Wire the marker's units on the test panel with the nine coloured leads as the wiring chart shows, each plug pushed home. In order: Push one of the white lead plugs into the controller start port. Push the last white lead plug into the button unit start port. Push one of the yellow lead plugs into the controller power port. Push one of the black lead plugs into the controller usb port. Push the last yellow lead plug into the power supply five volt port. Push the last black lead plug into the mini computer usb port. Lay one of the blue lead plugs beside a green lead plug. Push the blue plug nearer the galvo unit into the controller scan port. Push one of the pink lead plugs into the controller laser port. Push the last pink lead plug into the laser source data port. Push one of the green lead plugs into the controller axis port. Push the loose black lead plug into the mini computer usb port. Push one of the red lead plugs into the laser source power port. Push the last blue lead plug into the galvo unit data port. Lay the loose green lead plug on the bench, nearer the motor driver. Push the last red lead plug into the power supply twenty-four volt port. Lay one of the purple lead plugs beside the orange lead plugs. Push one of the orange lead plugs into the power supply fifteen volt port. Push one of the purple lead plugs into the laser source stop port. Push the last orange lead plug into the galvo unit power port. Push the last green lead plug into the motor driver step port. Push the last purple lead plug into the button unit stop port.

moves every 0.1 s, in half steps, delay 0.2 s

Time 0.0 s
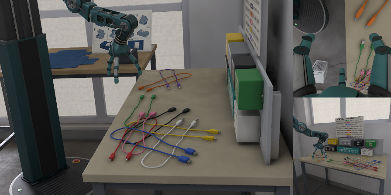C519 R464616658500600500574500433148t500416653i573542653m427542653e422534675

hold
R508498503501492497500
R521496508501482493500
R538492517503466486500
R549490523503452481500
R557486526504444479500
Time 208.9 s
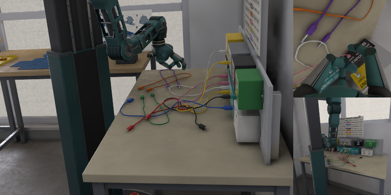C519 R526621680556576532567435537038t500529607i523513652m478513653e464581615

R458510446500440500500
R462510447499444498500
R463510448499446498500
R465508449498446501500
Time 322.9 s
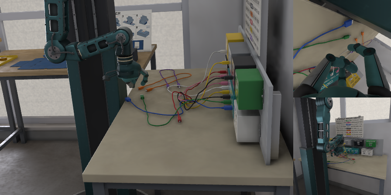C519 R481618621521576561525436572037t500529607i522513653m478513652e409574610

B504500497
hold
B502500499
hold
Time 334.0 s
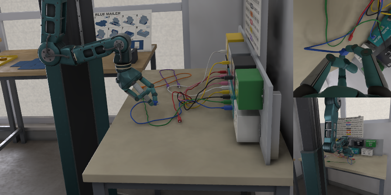C519 R495622577560577478572436474026t500529607i517510653m486508650e408572596

R500500500
hold
hold
hold
R497502482500512500500
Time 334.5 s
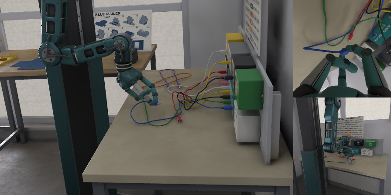C519 R495622577560577478572436473026t500529607i517510653m486508650e408572596

R494506461500528500500
R495510437500546500500
R494512420500558500500
R493512412500564500500
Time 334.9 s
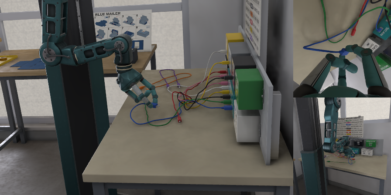C519 R494623569555577467566436460026t500529607i517510653m486508650e410573597

R492512410500566500500
R492512410500566500500
R495512406500564500500
R508512401498560501500
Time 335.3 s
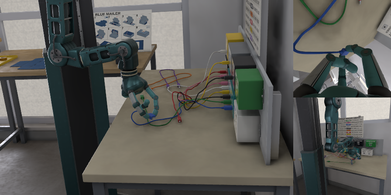C519 R492626552537577448544436437026t500529607i517510653m486508650e417574597

R523512397498554501500
R542510400500544500500
R554508403500534500500
R563506408500524500500
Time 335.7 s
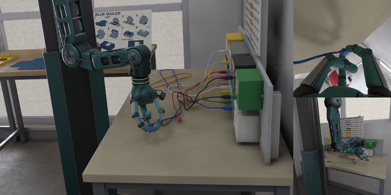C519 R496629528510577437512436424026t500529607i517510653m486508650e436574587

R567504413500520500500
R571504416500516500500
R569504427
R560502479500480500500
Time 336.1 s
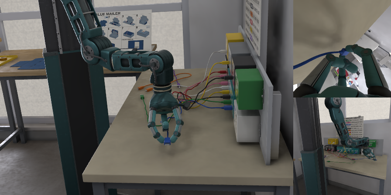C519 R510630509499577436500436423026t500529607i517510653m486508650e457566571

R550500535499454498500
R539500572499438498500
R536496580500434500500
R536498578500434500500
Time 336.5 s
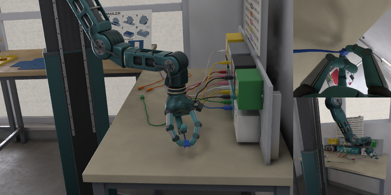C519 R522630513516576438519435426026t500529607i517510653m486508650e461565571

R538500573500434500500
R539500570500434500500
R541498570500436500500
R546500567500436500500
